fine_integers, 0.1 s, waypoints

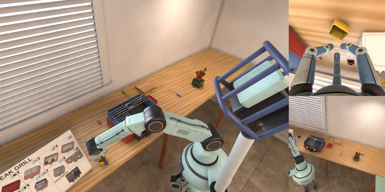R 637 74 80, 14 -38 -92, 93 36 0, 22, tips 0 -19 147, 16 9 146, -16 10 146. Base. Camera 306 664 1103, 8 -76 -64, -99 -14 4
63736,7368,8005,15751,22924,-3320,2151,0,-1881,14657,1636,935,14636,-1591,963,14629,0,0,0

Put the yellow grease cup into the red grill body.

64016,8347,7073,15828,22853,-3142,2215,0,-1948,14683,1638,956,14632,-1617,985,14641,-40,-15,-1
